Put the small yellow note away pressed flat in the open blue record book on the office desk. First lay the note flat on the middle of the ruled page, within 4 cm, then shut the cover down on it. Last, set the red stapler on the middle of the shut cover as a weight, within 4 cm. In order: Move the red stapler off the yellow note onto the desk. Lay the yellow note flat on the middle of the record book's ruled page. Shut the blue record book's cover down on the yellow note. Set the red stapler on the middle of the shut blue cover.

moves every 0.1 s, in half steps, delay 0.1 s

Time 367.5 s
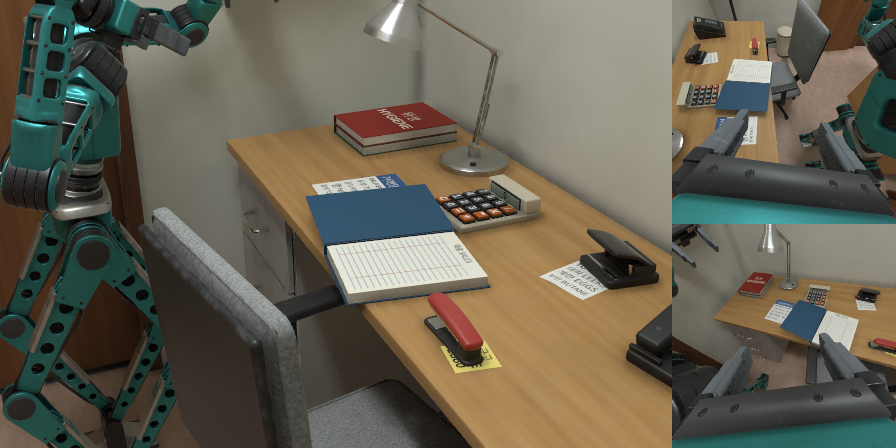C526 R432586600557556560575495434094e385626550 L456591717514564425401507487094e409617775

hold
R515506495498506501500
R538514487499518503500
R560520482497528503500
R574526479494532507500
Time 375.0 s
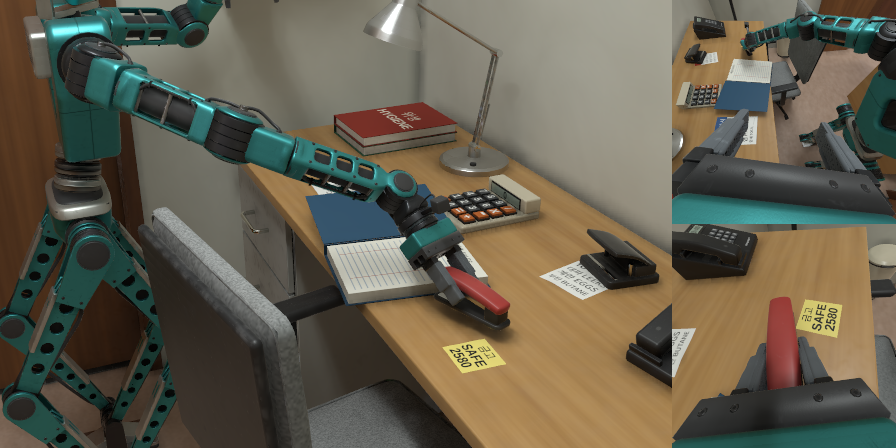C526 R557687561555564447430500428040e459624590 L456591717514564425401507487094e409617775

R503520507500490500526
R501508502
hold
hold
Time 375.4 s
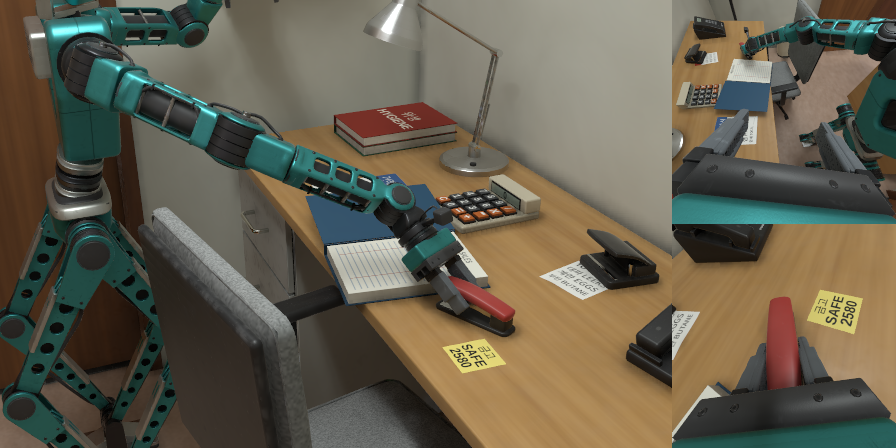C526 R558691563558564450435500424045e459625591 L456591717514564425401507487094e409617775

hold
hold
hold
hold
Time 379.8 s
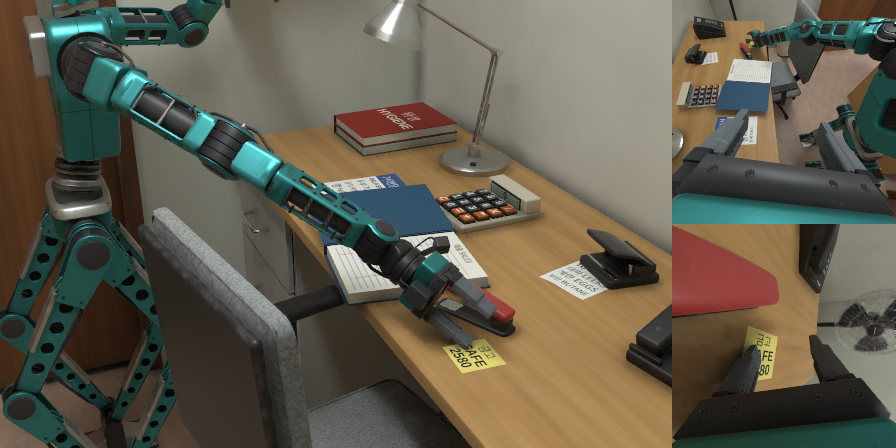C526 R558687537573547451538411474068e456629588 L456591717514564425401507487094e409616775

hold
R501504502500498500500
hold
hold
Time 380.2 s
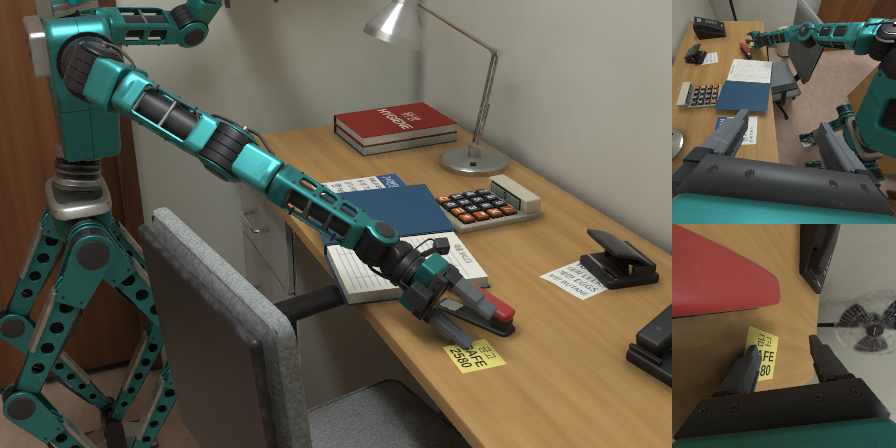C526 R558687537574546451538411474068e456630589 L455591717514564425401507487094e409617775

R481504491502500504500
R460504481503500507500
R447506476506500508500
R446506478506500508500e466454439
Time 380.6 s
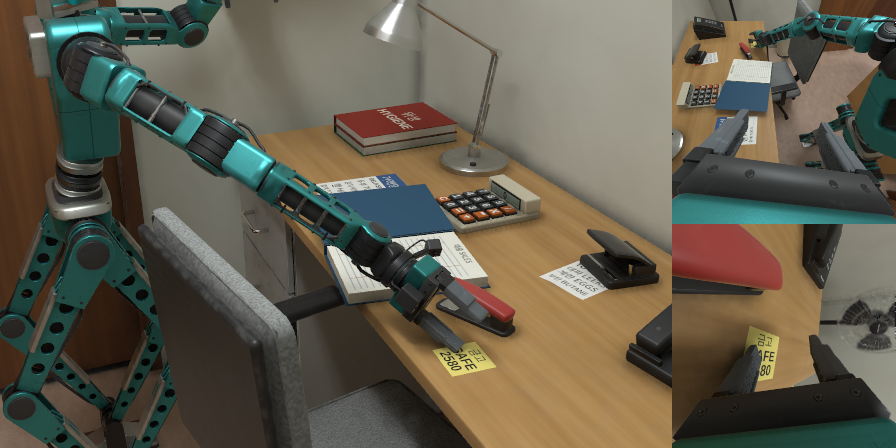C526 R551687533572550452542413472068e451622576 L455591717514564425401507487094e409617775

R449506479506500508500
R456506481506500508500
R465506485503500507500
R473502488502500505500
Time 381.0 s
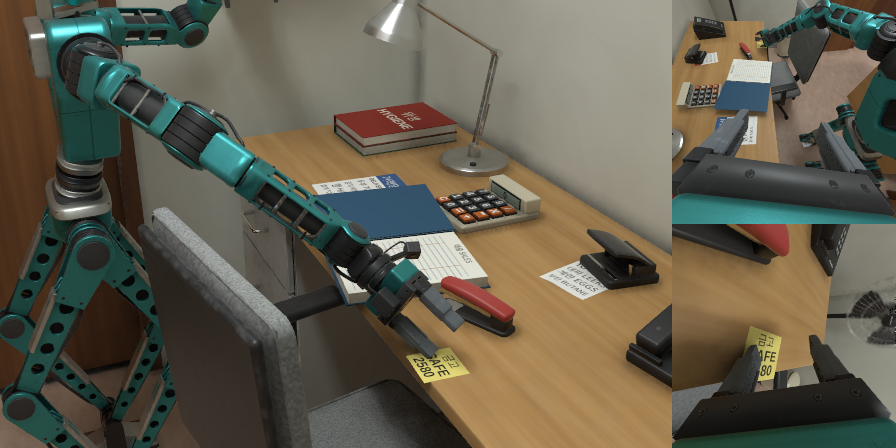C526 R542687530569555454546417469068e444615568 L455591717514564425401507487094e409617775

R475484485502504505500
R470466478502508505500
R457470469504510505500
R448486462504510505500
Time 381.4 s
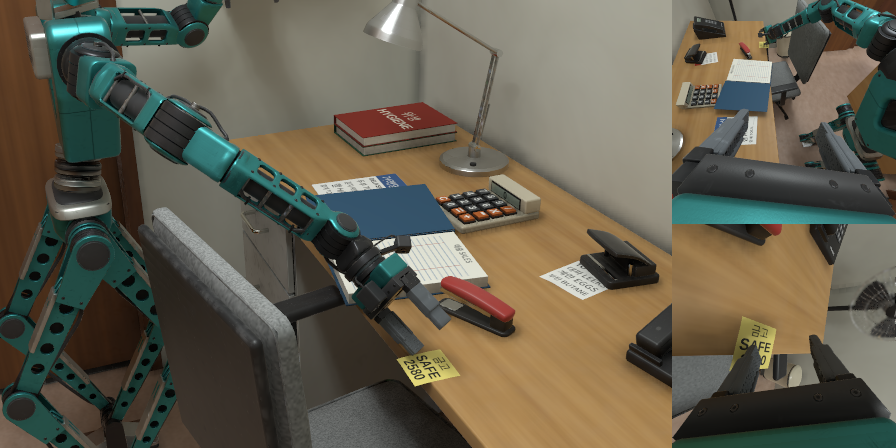C526 R534682525565559452547419465069e438610562 L455591717514564425401507487094e409617774

R460502470504508505500
R476510482504508505500
R488508492
hold
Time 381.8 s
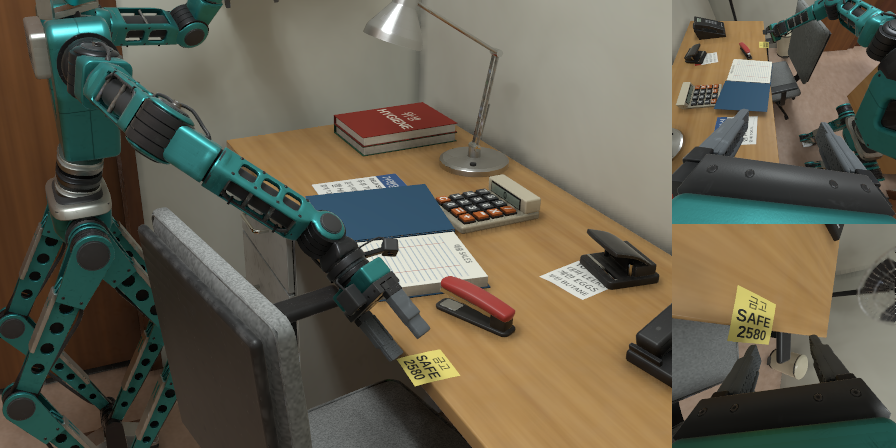C526 R528683520560562450548422460069e434609559 L456591717514564425401507487094e409617775

R500500500
hold
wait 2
R495522498
R489542496
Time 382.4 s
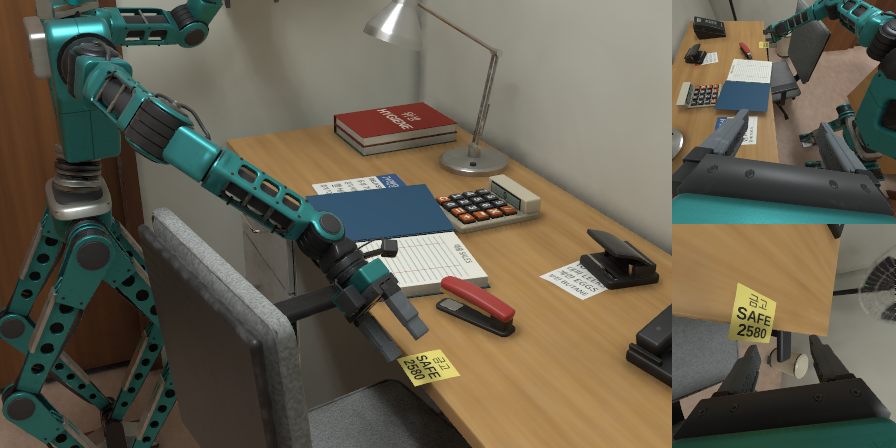C526 R528684520560562450547422460069e434610559 L456591717514564425401507487094e409617775

R491554495
R495556498
R497544499
R501526502
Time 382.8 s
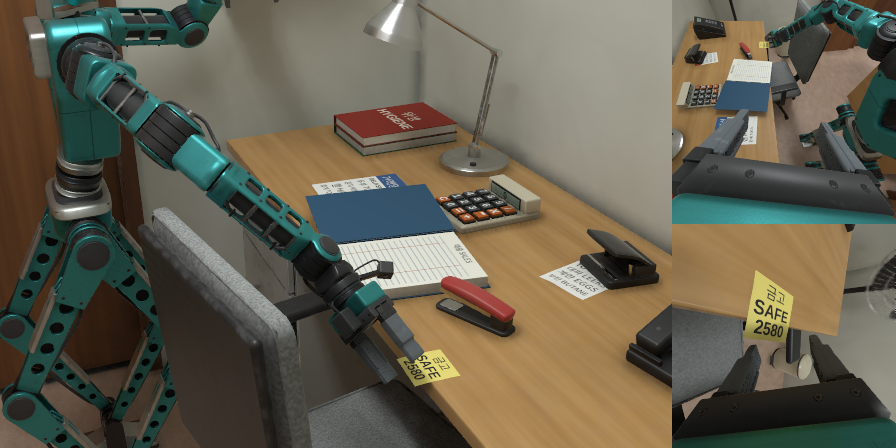C526 R526696519560562450548422460069e439615563 L456591717514564425401507487094e409617775

R514510507499494498500
R530500513497488499500
R531498515497488499500
R526496513499490498500
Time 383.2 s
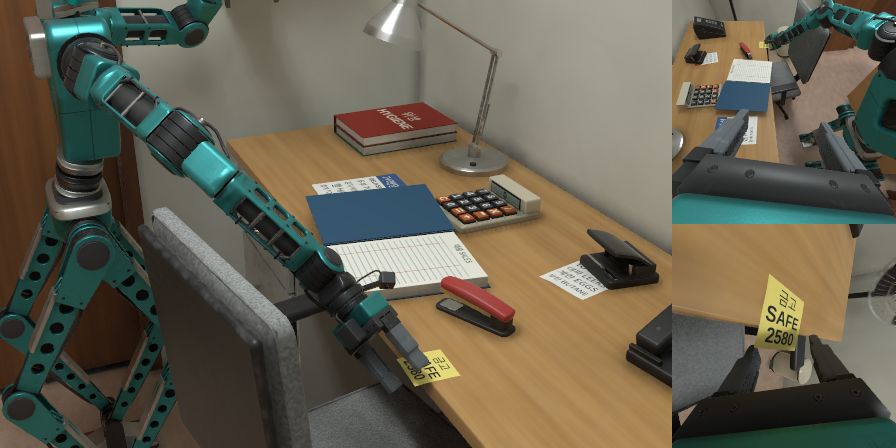C526 R530698521564561453549421464069e442618566 L456591717514564425401507487094e409617775

R513484505
R504470500
R500464500
R500464500
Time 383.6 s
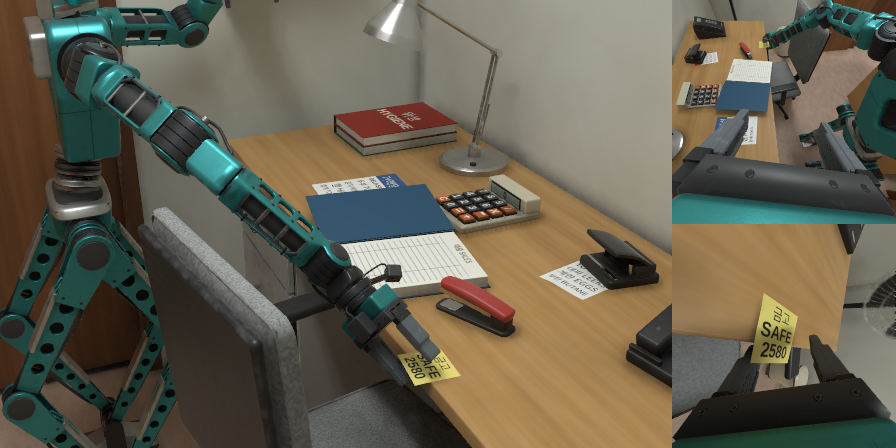C526 R533693522565561455550420465069e440615564 L456591717514564425401507487094e409617775

R500470500
R499478498
hold
R500498500
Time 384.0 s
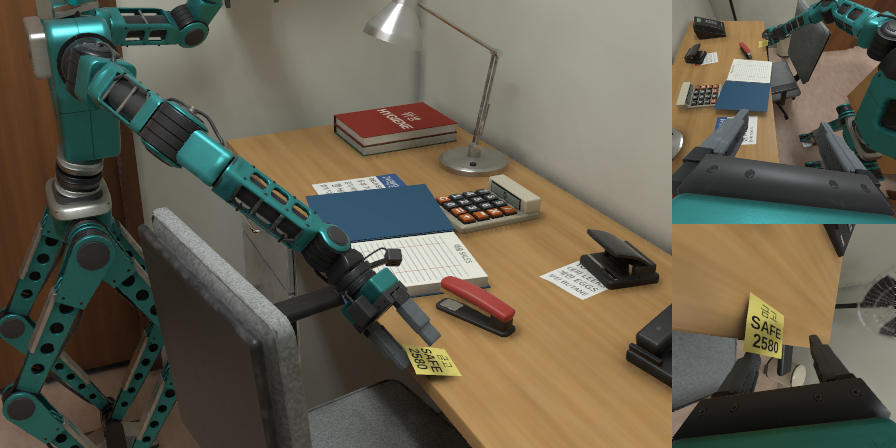C526 R533687522565561455550420465069e438612562 L456591717514564425401507487094e409617775

hold
R500500500500500500460
R500500500500500500460
R500500500500500500460
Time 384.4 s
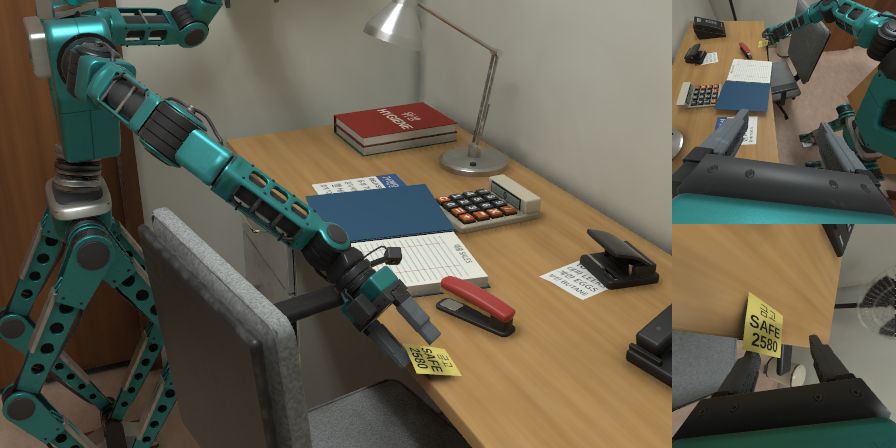C526 R533687522565561455550420465062e438612562 L456591717514564425401507487094e409617775

R500500500500500500460
R500500500500500500460
R500500500500500500460
R500500500500500500465
